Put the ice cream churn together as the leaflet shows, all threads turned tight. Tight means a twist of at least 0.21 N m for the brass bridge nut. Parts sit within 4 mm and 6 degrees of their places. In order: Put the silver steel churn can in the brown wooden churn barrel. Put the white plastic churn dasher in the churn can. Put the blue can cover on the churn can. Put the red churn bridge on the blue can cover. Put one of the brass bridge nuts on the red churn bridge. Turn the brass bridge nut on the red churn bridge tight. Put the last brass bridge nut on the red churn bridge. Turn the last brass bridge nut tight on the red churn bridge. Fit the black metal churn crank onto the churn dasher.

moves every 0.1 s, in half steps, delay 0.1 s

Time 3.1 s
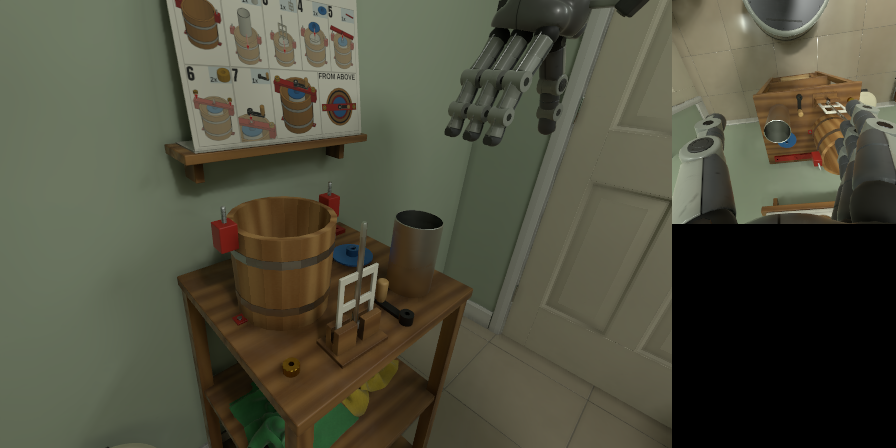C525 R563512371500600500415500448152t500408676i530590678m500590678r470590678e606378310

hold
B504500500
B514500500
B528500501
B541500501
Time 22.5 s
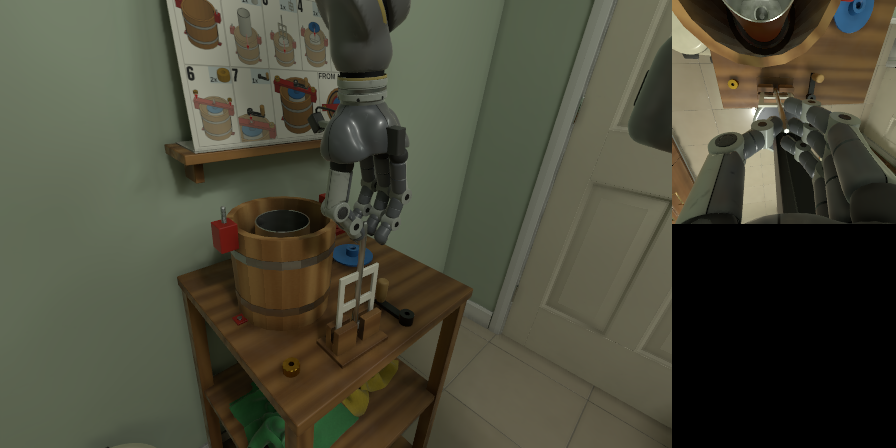C525 R512550361510599508576487563005t500486676i530508677m500515679r470507677e530397311

R500470500
R502458500
R502452500
R500452500
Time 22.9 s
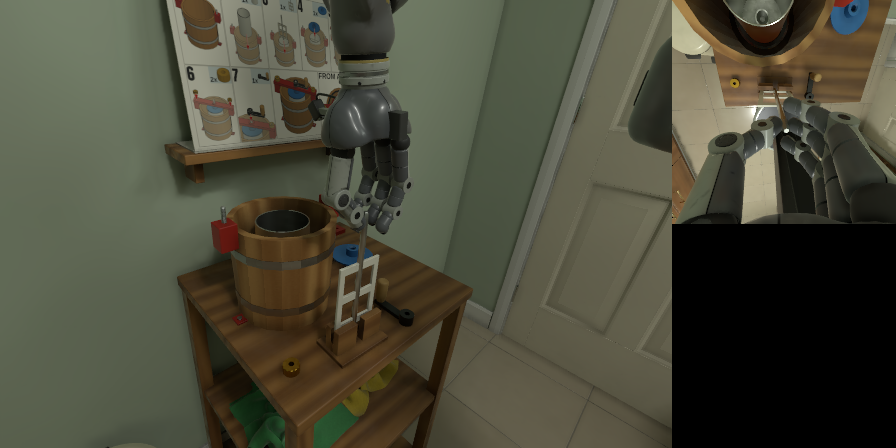C525 R512544361510599508576487563005t500486676i530508677m500514679r470507677e533393309

R498452502
R494444503500496500500
R488436503500488500500
R481424508500476500500
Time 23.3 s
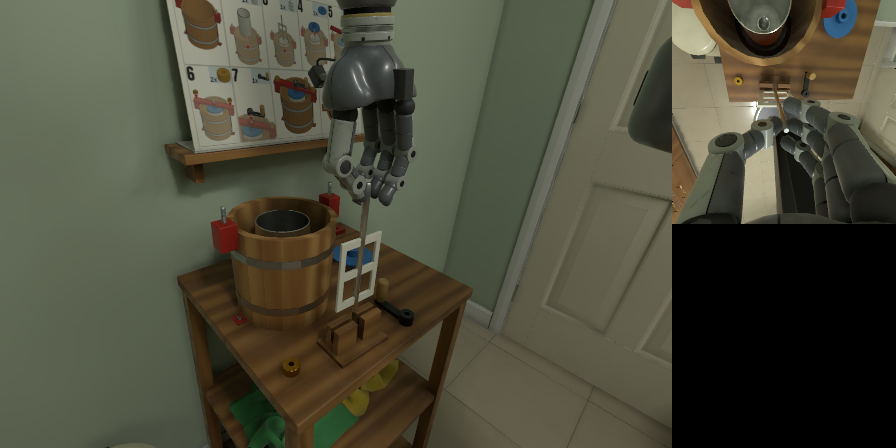C525 R511533361510599508575487564005t500486676i530508677m500514679r470507677e541387306

R471412511502466498500
R465404513502466498500
R463404516500470500500
R462414522500482500500
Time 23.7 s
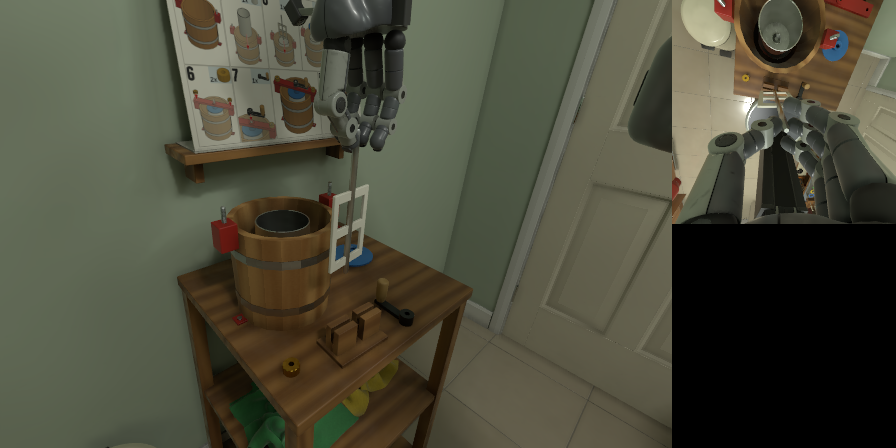C525 R506514363507599511559487579005t500486676i530508677m500514679r470507677e553379306

R459432528500496498500
R451456537500508498500
R448478545500516498500
R445492556500520500500
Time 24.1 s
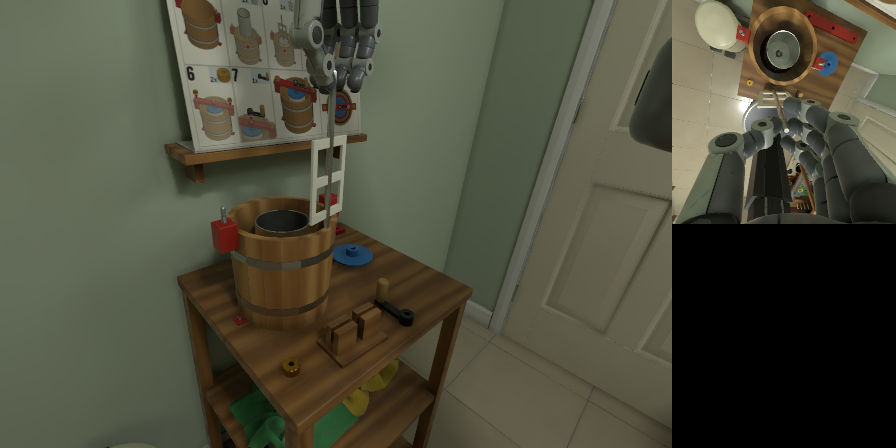C525 R496499370507599511555487582005t500486676i530508677m500514679r470507677e555377308

R444498564500522502500
R447500559500522502500
R453502551500518500500
R463508538500514502500
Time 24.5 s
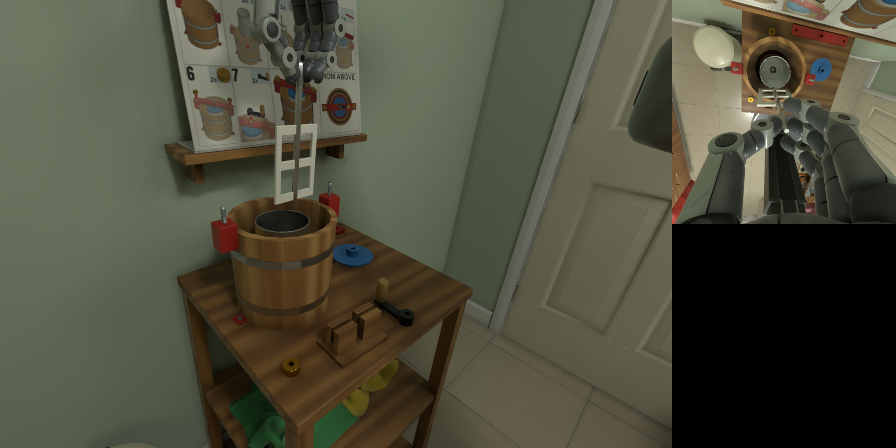C525 R484498382509599510568487572005t500486676i530508677m500514679r470506677e541386312

R475518529500510502500
R487530515502506502500
R497540506
R500536500
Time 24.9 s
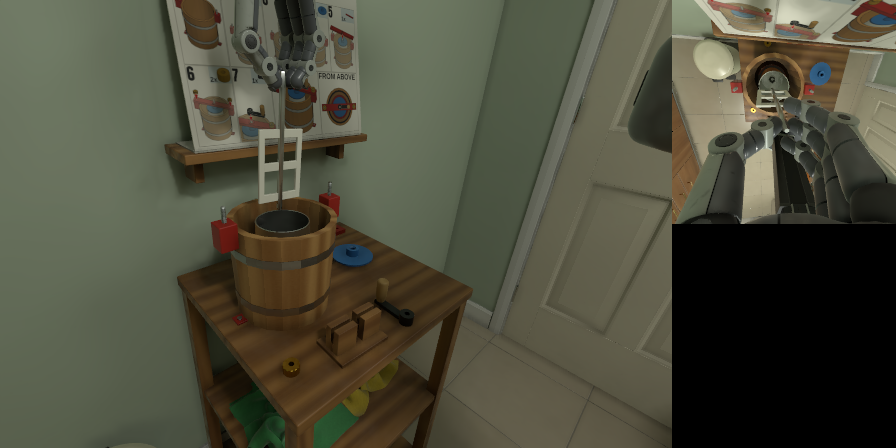C525 R478502389510599509573487567005t500486676i530508677m500514679r470507677e533394317

R500526500
hold
R502502500
hold
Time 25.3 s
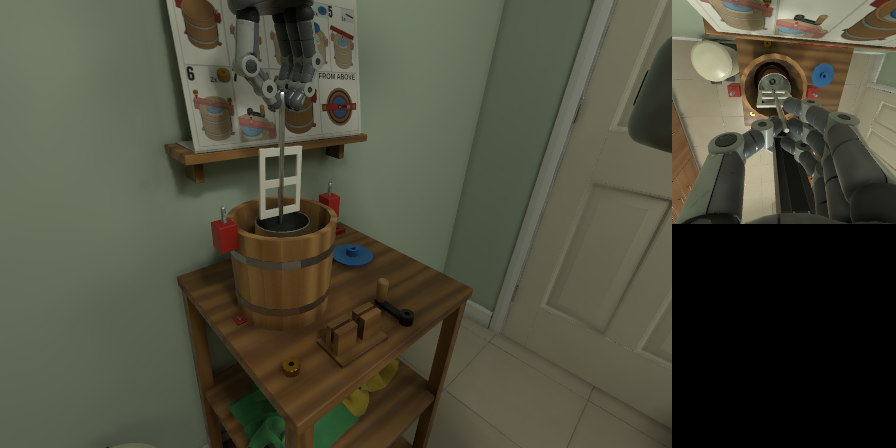C525 R478509389510599509574487566005t500486676i530508677m500514679r470507677e531396317

hold
hold
R502500502500498500500
Rm500492497r500499500
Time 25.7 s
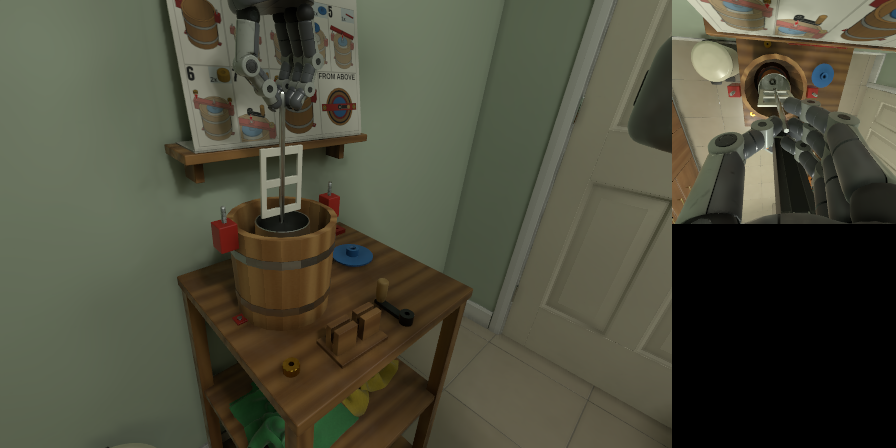C525 R478508389509599509574487566005t500486676i530508677m500514679r470507677e531396317

R504500504
R502508502
R500516500
R500520500
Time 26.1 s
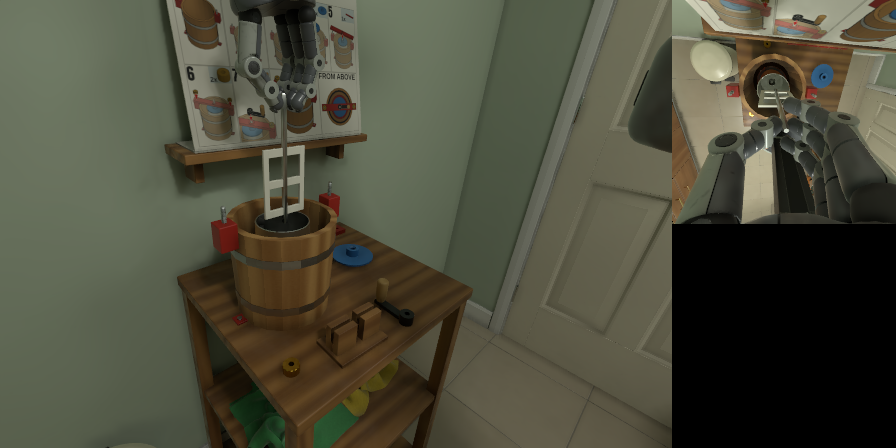C525 R479509389509599510573487567005t500486676i530508677m500514679r470506677e531396317

R500518500e490512497
R502510500
hold
R500498500
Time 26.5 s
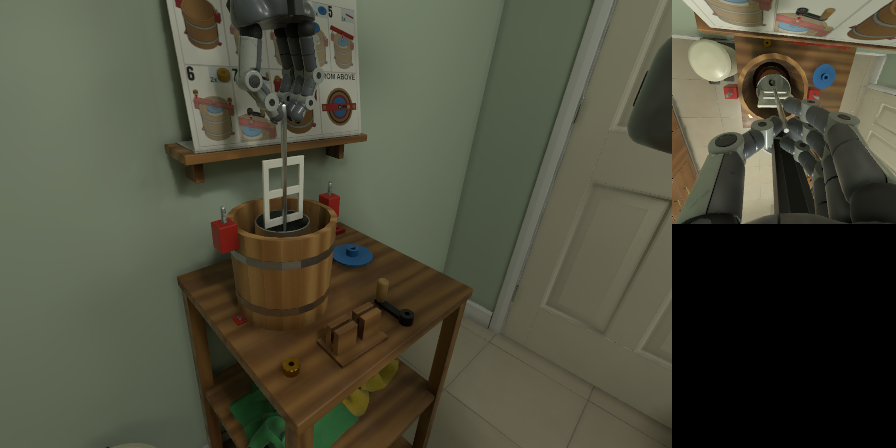C525 R479513389510599509573487567005t500486676i530508677m500514679r470506677e529398317

hold
R500502500
R498518498500500498500
R498534496
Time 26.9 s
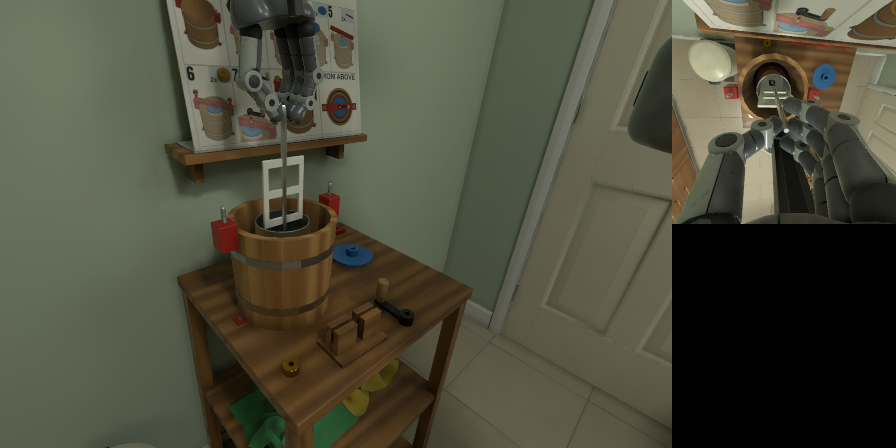C525 R479514389509599510573487567005t500486676i530508677m500514679r470506677e529398317

R496544496502500498500
R498550496504500498500
R498556498502500498500
R500562500
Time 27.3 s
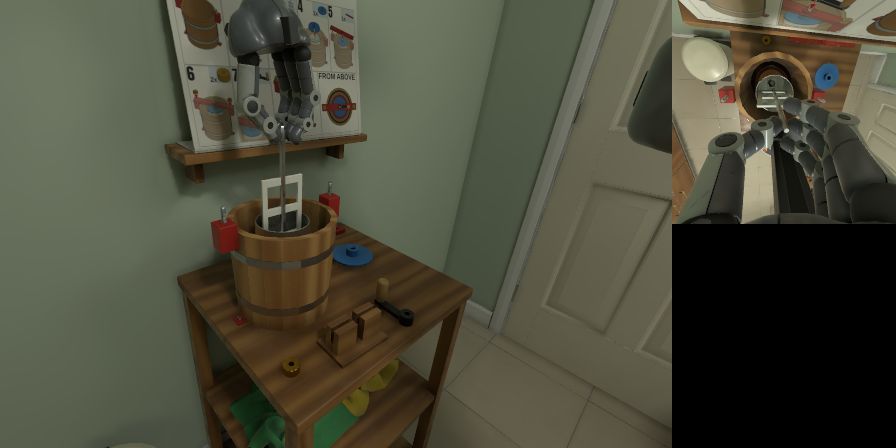C525 R478523389511599511573484567005t500486676i530508677m500514679r470506677e525403317

R500564502
R502562500
R502548498
R500534498
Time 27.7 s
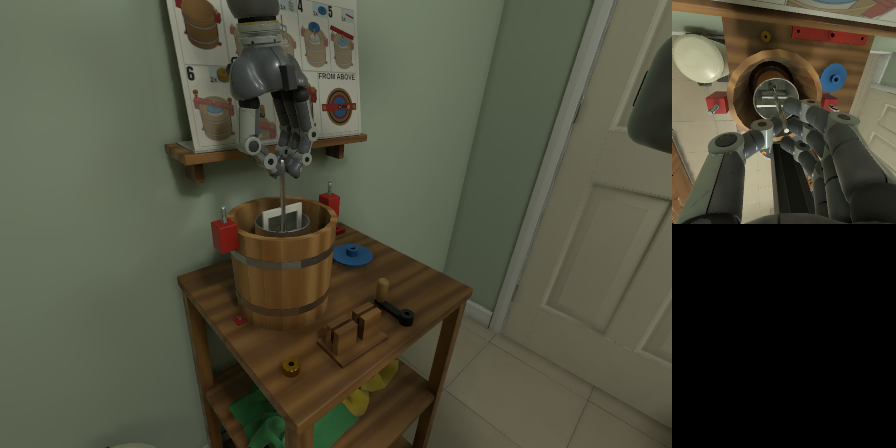C525 R478537389512599510573484567005t500486676i530508677m500514679r470506677e519411319

R500524500
R502520502
R500518500
R500518500
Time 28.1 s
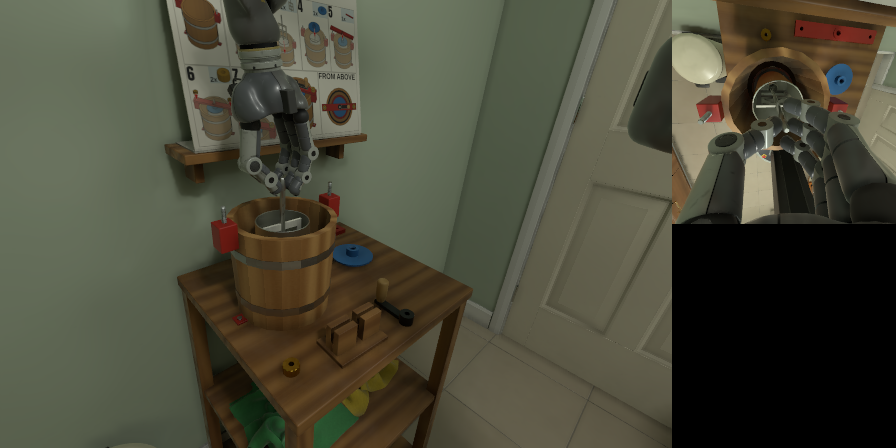C525 R478544389512599511573484567005t500486676i530508677m500514679r470506677e517415320

R500516500
R500512500
hold
hold
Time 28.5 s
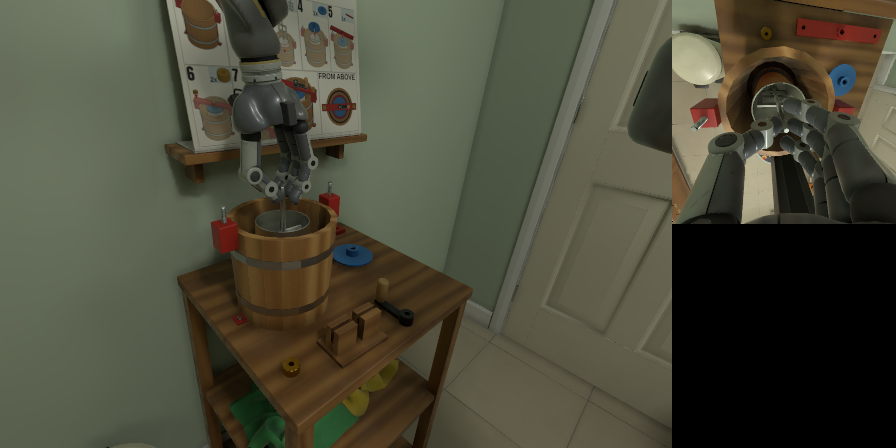C525 R478548389512599511573484567004t500486676i530508677m500514679r470506677e516417321

R502502500500490500500
R500500500500480500500
R500500500500486500500
hold
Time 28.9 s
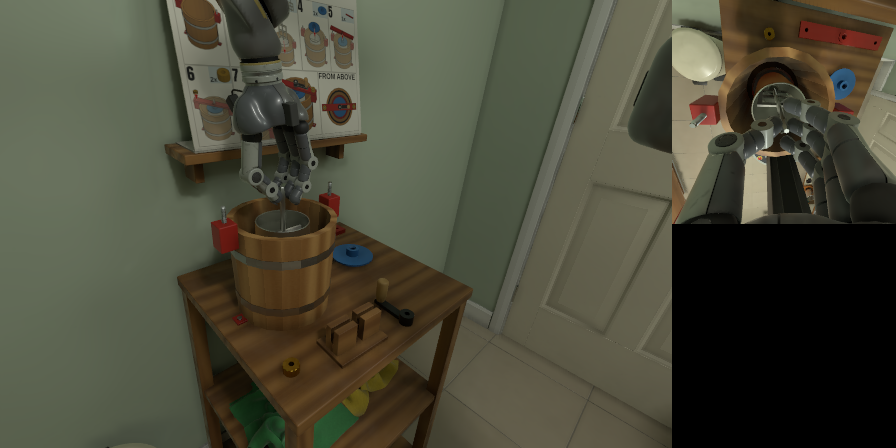C525 R478547389511599512567484572004t500486676i530508677m500514679r470506677e517416321

hold
R502500500500510500500
R502500500500518500500
R500500500500512500500
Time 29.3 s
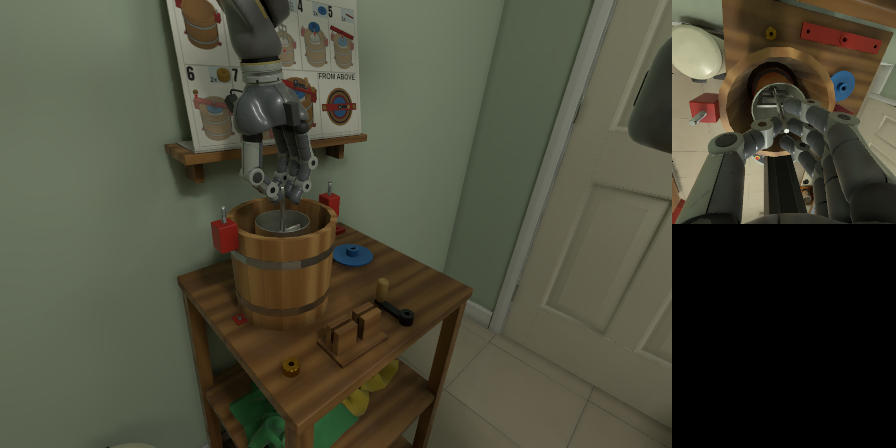C525 R478548389511599511568484571004t500486676i530508677m500514679r470506677e517416321

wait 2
R500502502t500504499m500494498
Rt500501500m500498500
Rt500499500i500501500m500501500r500501500
Rt500498500i500503500m500502500r500503500
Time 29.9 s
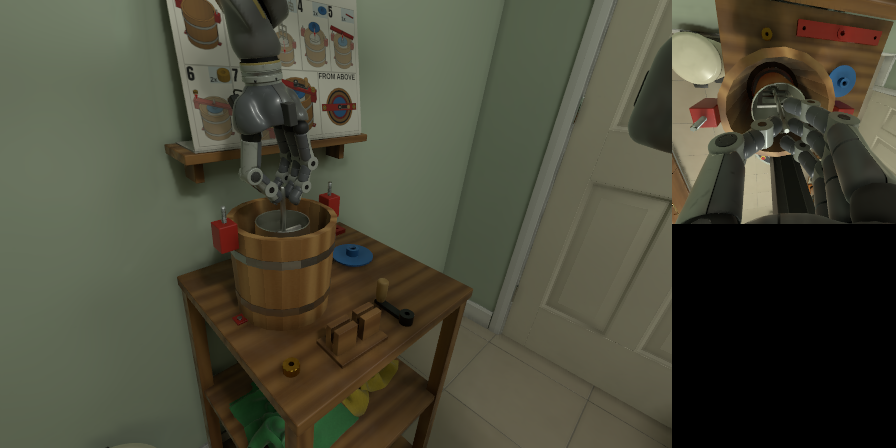C525 R478548389512599511572484568005t500486676i530508677m500515679r470506677e516417321

Rt500496500i500504500m500503499r500504500
Rt500495500i500505500m500504500r500505500
Rt500494500i500508501m500504500r500510501
Rt500496500m500501500
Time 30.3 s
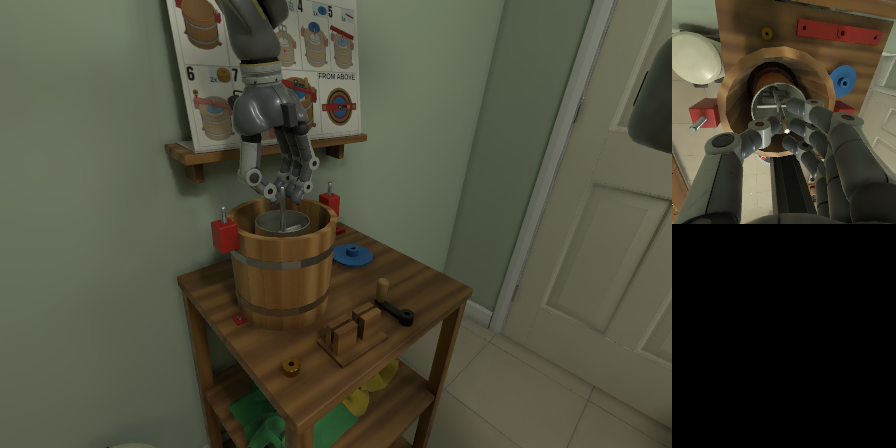C525 R478548389512599511572484568013t500482676i530512677m500519679r470510677e516417321

Rt500498500m500500499
Ri500502500m500499499r500503500
R500496500t500497500i500504500m500502500r500504500
R500482500i500504500m500503500r500504500
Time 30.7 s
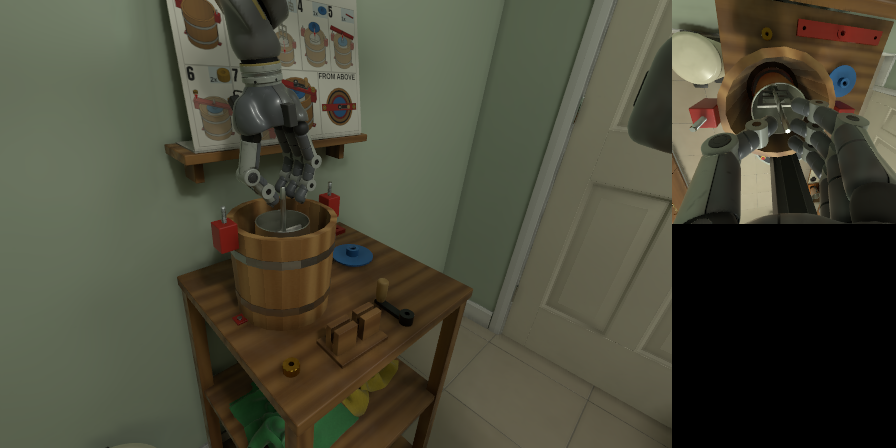C525 R478548389512599511572484568016t500479676i530518678m500519678r470518678e516417321

R500466500t500497500i500504500m500503500r500504500
R502454500t500490500i500511500m500510500r500511500
R504448502t500487500i500513500m500513500r500513500
R507454513500494502500
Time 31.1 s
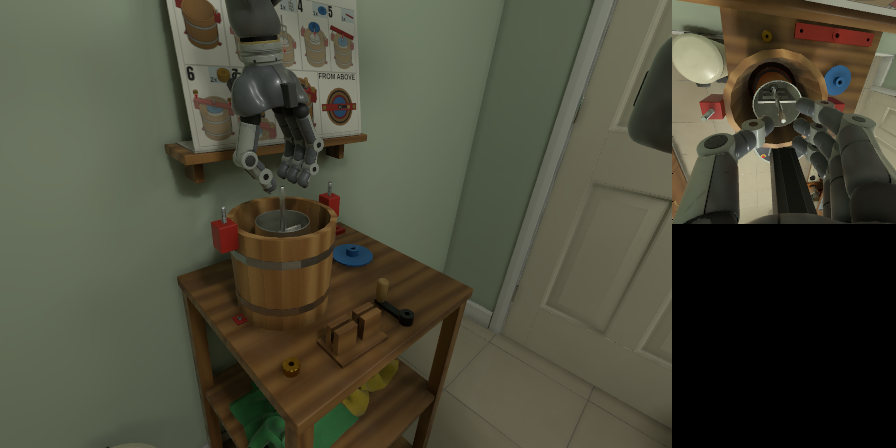C525 R478540389511599511572484568030t500472676i530526678m500526678r470527678e518413320

R515464529503488506500
R527478552505480510500
R536490565505478514500i500501500
R547504570504486518500
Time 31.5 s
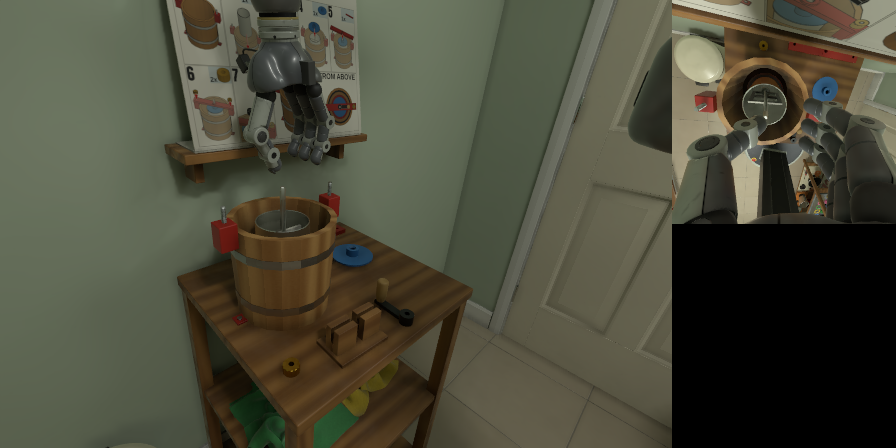C525 R482533397505599514564486575046t500464676i530534678m500534678r470534678e524405323

R555514565500500520500
R553520549494522519500
R546522536488542519500
R541526530482558518500
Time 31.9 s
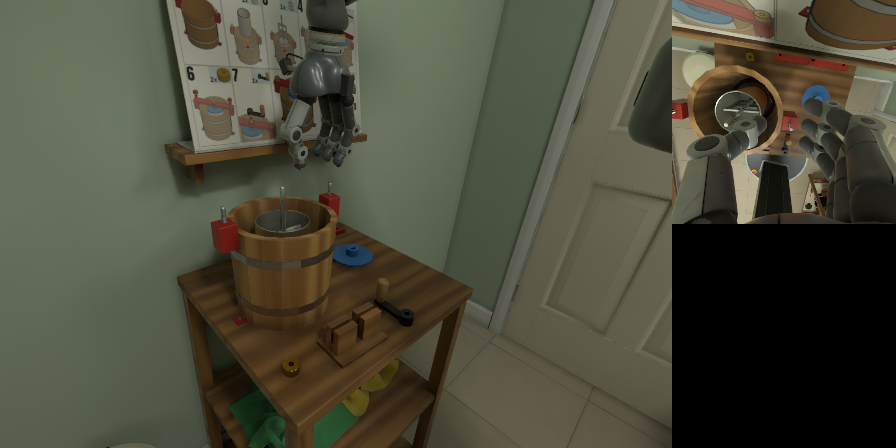C525 R492536410492599513571497570047t500464676i530534678m500534678r470534678e531399337

R543530534475570516500
R542536536471574515500
R540540538469572511500e498540564
R539548534470564505500e490552561
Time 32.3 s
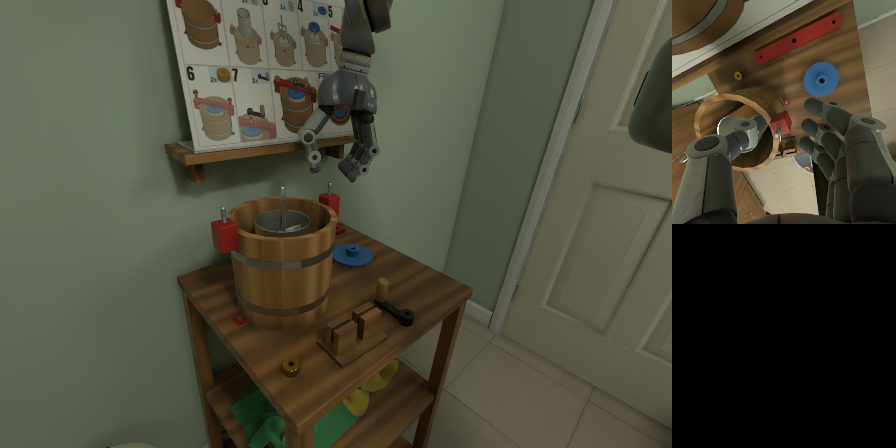C525 R501544417484599500596516523047t500464676i530534678m500534678r470534678e534402350

R539558530474554499500e488560559
R545574526479538494500e485572556
R548590523485522489500e483582552
R544592520493502487500
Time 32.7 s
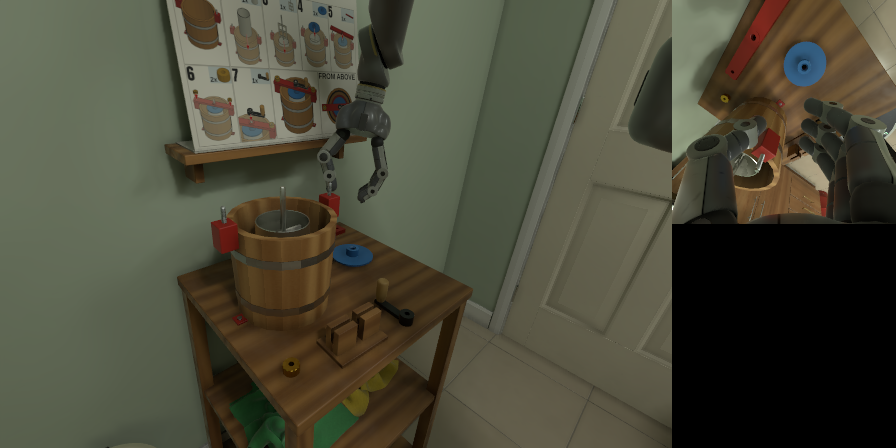C525 R511558423484598488598514484047t500464676i530534678m500534678r470534678e531416363

R536584517499486486500
R525568514505472489500
R515554513509458493500
R506540516514446495500
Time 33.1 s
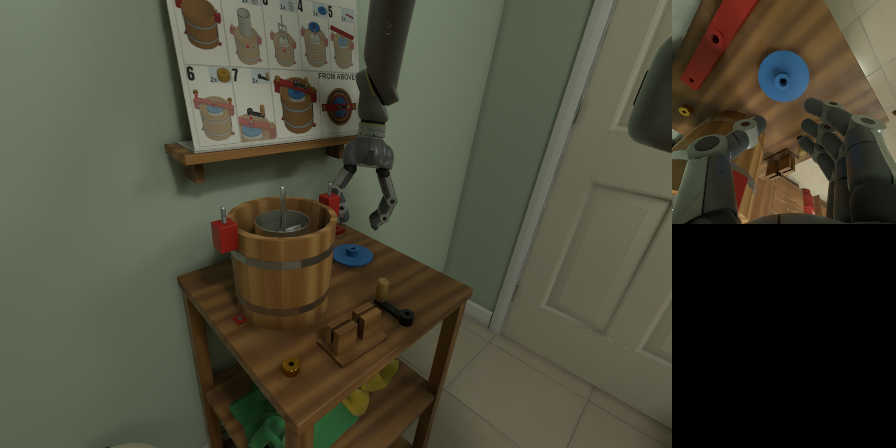C525 R518576427495599486600505498047t500464676i530534678m500534678r470534678e528432371

R498530516516436496500
R490522517516432496500
R489518515516436496500
R487518513514446497500
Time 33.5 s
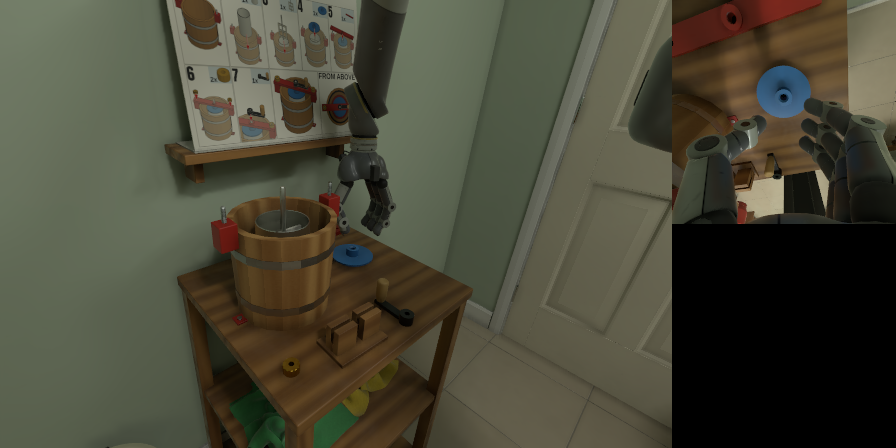C525 R517582431503600496589499546047t500464676i530534678m500534678r470534678e526437372

R489520509510456497500
R493524507506472499500
R496524504504486500500
R500516502502494500500
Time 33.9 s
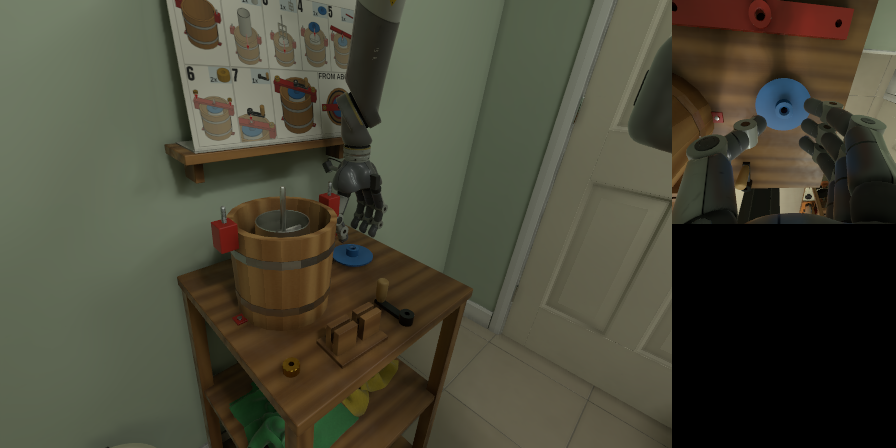C525 R515587433504600503573495569047t500464676i530534678m500534678r470534678e526439372

hold
hold
hold
R500514500
R500530502
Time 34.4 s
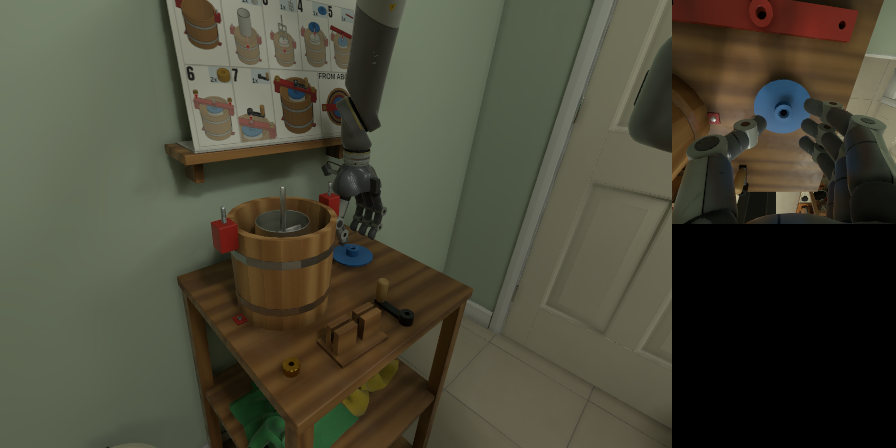C525 R515588433504600504571494570047t500464676i530534678m500534678r470534678e525441372

R502538502
R502536502
R500530502
R500524500
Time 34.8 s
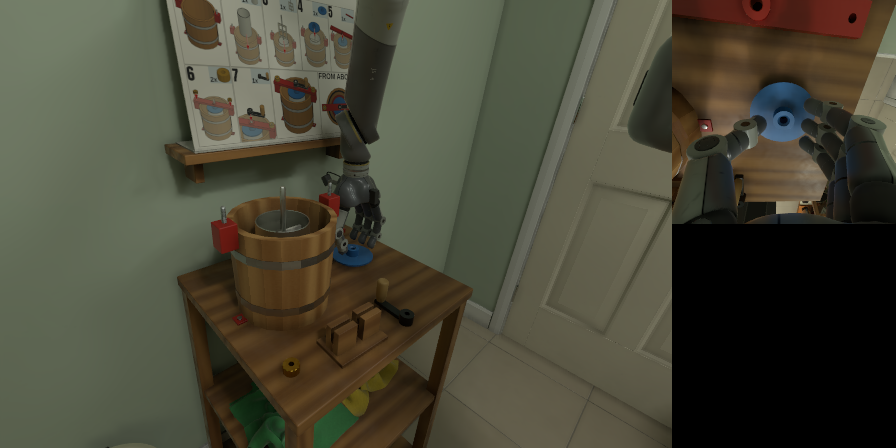C525 R516596433504600504571494570047t500464676i530534678m500534678r470534678e525447374

hold
R502504500t500499500
hold
Rt500504500i500496500m500495500r500496500
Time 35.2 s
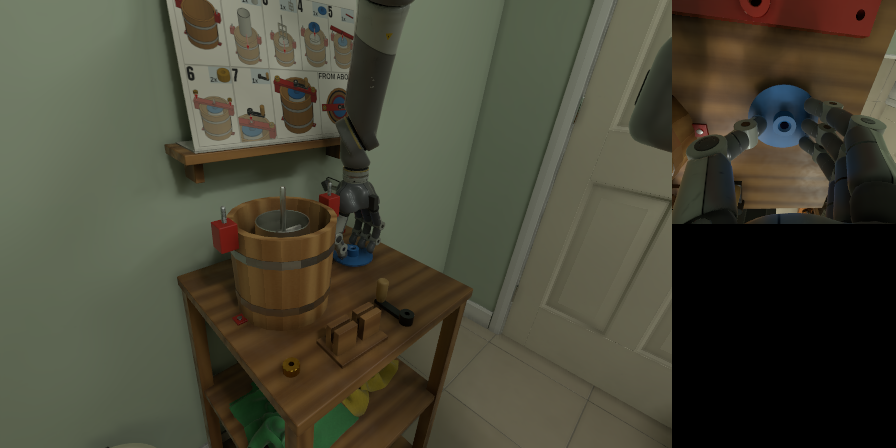C525 R515598433504600504571495570047t500464676i530534678m500534678r470534678e526449375

Rt500512500i500488500m500487500r500488500
Ri500488500m500487500r500488500
Rt500501500i500499500m500499500r500499500
Rt500502499i500501499m500499499r500501499
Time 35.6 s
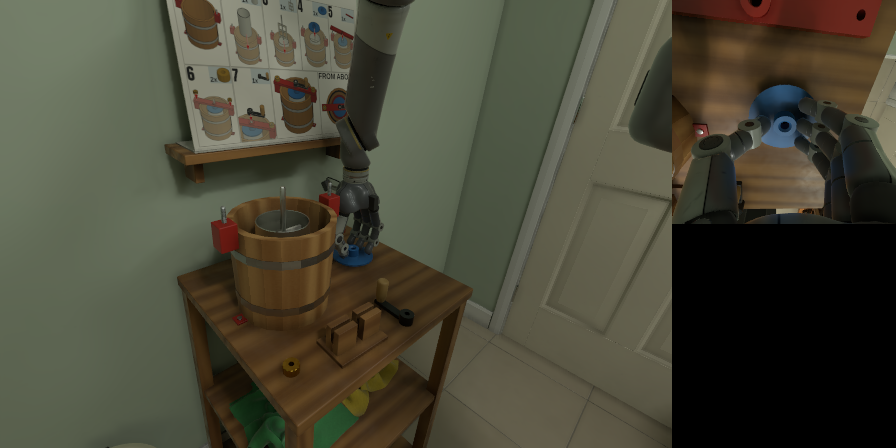C525 R515599433504600504571495570030t500472676i530525678m500526679r470525678e526449375

Rt500505498i500499499m500497498r500499499
Rt500507498m500495498
Ri500497499r500497499
Rt500507498i500496499m500494498r500496499
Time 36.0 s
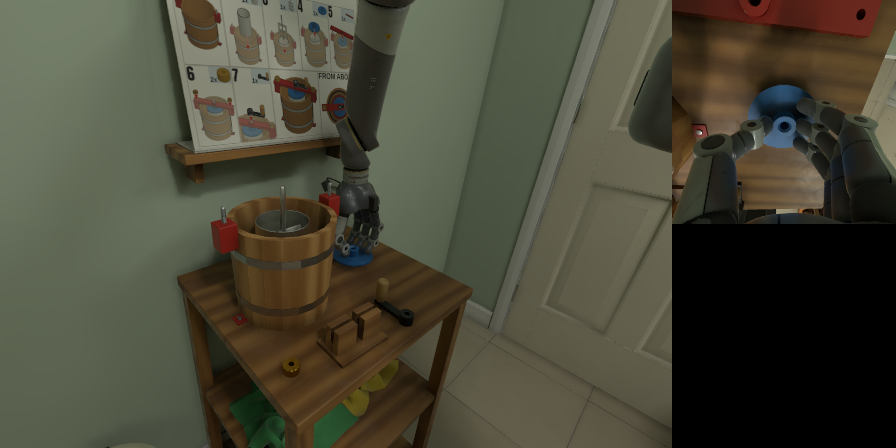C525 R515599433504600504571495570028t500474675i530524677m500526678r470524677e526449375

Rm500493499
hold
Rm500492498
R500490500i500499500r500499500
R500478500
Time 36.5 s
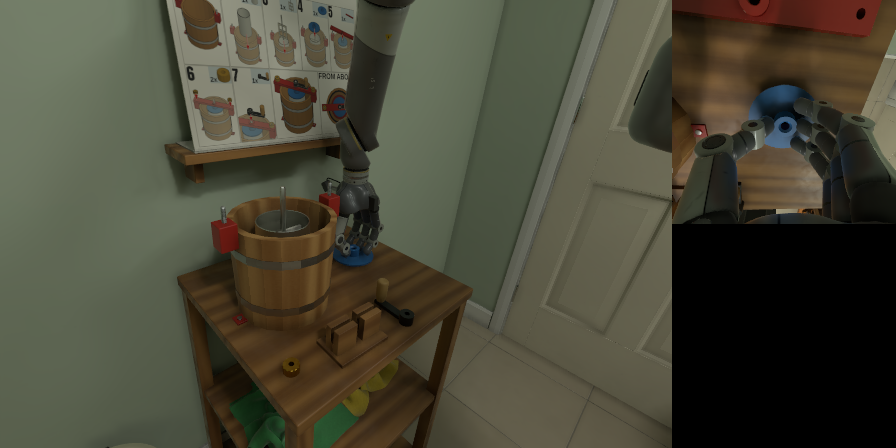C525 R516599433504600504571494570027t500475674i530521677m500526678r470521677e525449375

R502466498500502500500
R507454493
R517436484500506500500
R528422473500508500500
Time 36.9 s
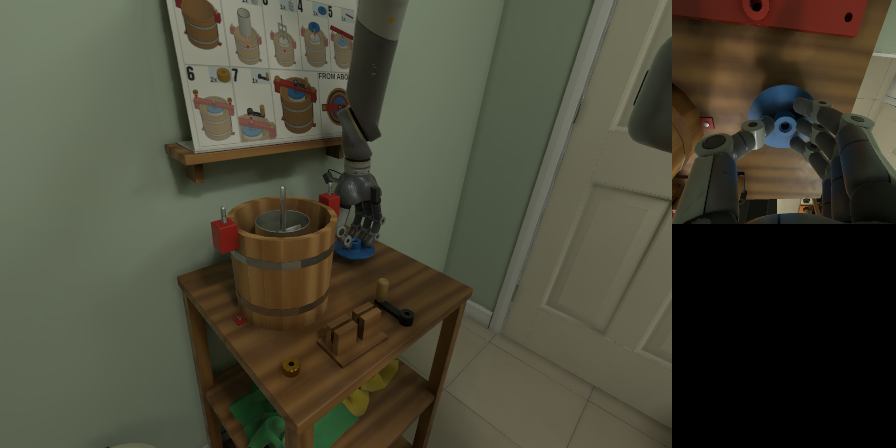C525 R516592433504600504572494569027t500475674i530520677m500526678r470520676e526443373

R535410462500510500500
R538402456500510498500
R530396457498508498500
R518394462
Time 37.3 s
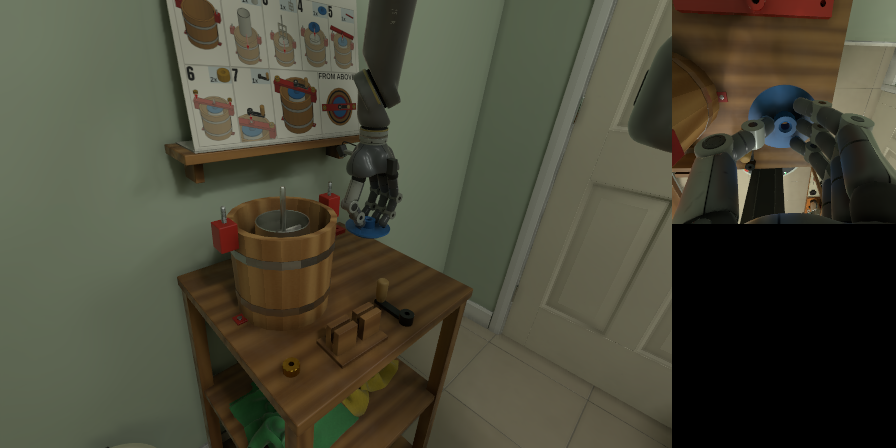C525 R524570424504600505577494563027t500475674i530520677m500526678r470520676e530417363

R497394472498494498500
R476394480498488498500
R452402483498482498500
R436412480498478498500
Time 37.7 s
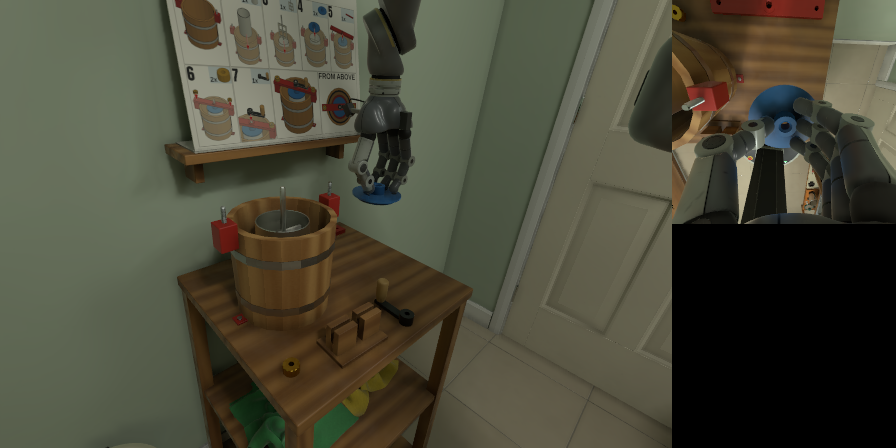C525 R522546418503600505574494567027t500475674i530520677m500526678r470520676e535401351

R423430471500480498500
R416448458500484498500
R410466444500486498500
R407476435500490498500
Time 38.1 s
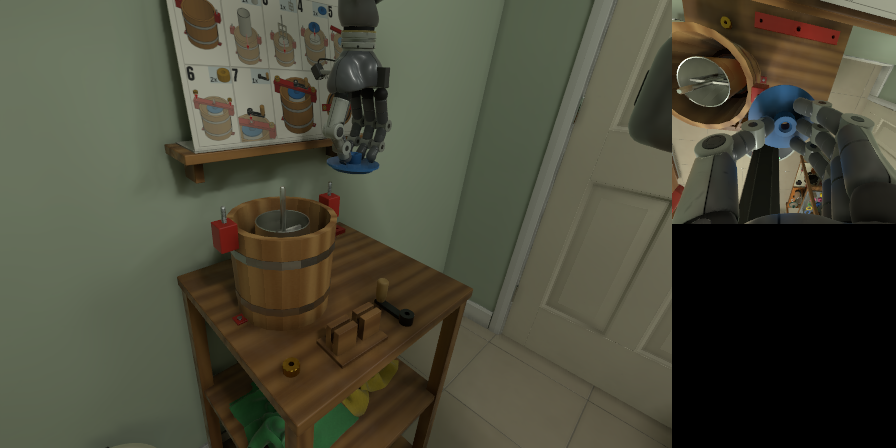C525 R507533412503600505565494576027t500475674i530520677m500526678r470520676e534397342

R411482432498498500500e475510446
R416484438e477514452
R431492446500506500500e480514462
R445500455500510500500e481516470
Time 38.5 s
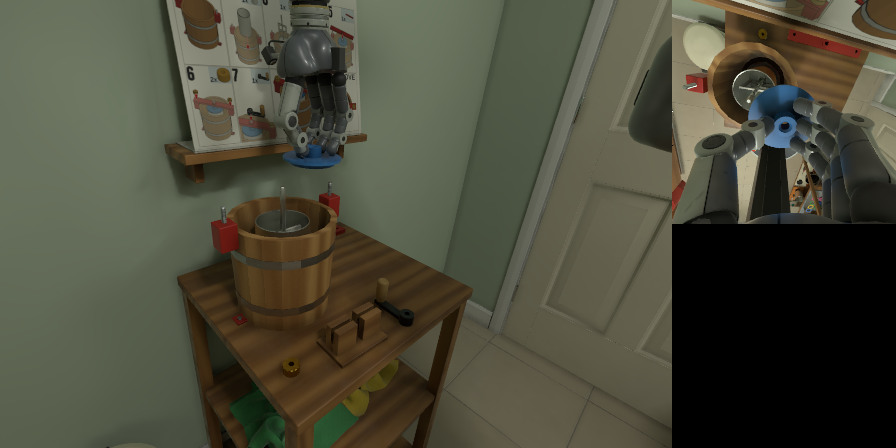C525 R488529398503600505562494578027t500475674i530520677m500526678r470520676e530399330

R463514467500510500500
R476530478498508500500
R489534489
R496528498500500502500
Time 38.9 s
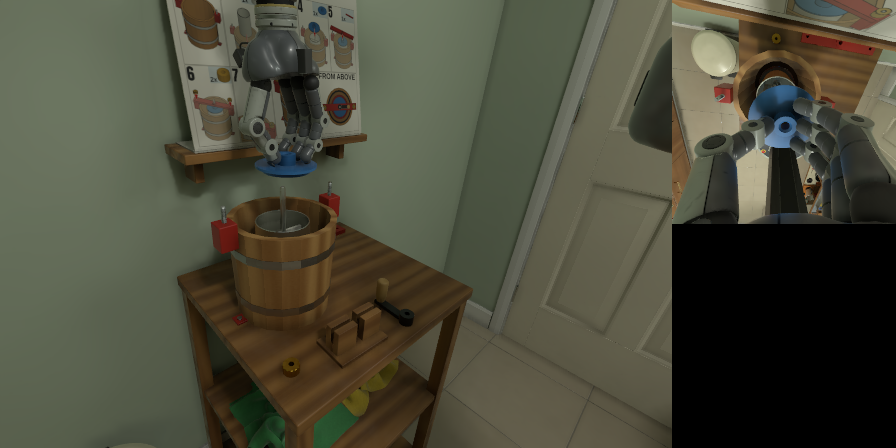C525 R479532390505600504567494574027t500475674i530520677m500526678r470520676e525403325

R500514500
hold
hold
hold
